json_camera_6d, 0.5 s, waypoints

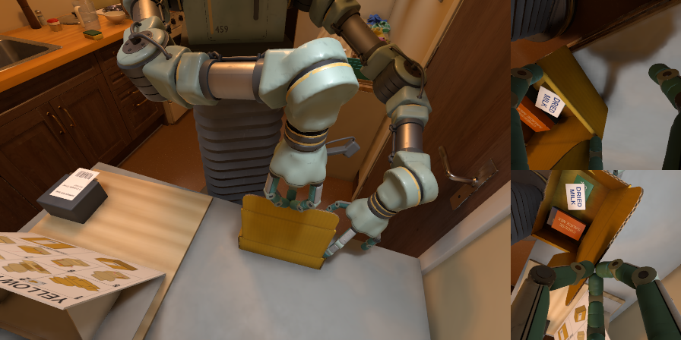R 66 59 456, -3 70 72, -25 69 -68, 3, tips 0 -11 144, 7 4 143, -8 5 143. L 228 176 640, -30 62 73, 92 39 6, 131, tips 0 73 147, 63 -37 147, -64 -37 147. Base. Camera 649, 3 -69 -72
{"right": {"position": [0.066, 0.059, 0.456], "rotation": [0.967, 0.202, -0.157, -0.254, 0.689, -0.678], "gripper": 0.003, "thumb": [0.000, -0.011, 0.144], "index": [0.007, 0.004, 0.143], "middle": [-0.008, 0.005, 0.143]}, "left": {"position": [0.228, 0.176, 0.640], "rotation": [0.248, -0.685, 0.685, 0.920, 0.388, 0.056], "gripper": 0.131, "thumb": [0.000, 0.073, 0.147], "index": [0.063, -0.037, 0.147], "middle": [-0.064, -0.037, 0.147]}, "base": [0.000, 0.000, 0.000]}

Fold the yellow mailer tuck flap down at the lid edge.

{"right": {"position": [0.067, 0.061, 0.457], "rotation": [0.966, 0.204, -0.158, -0.257, 0.690, -0.676], "gripper": 0.000, "thumb": [0.000, -0.004, 0.141], "index": [-0.002, -0.001, 0.139], "middle": [0.000, -0.001, 0.139]}, "left": {"position": [0.226, 0.179, 0.645], "rotation": [0.252, -0.691, 0.677, 0.922, 0.385, 0.050], "gripper": 0.130, "thumb": [0.000, 0.073, 0.147], "index": [0.063, -0.036, 0.147], "middle": [-0.063, -0.037, 0.147]}, "base": [0.000, 0.000, -0.001]}
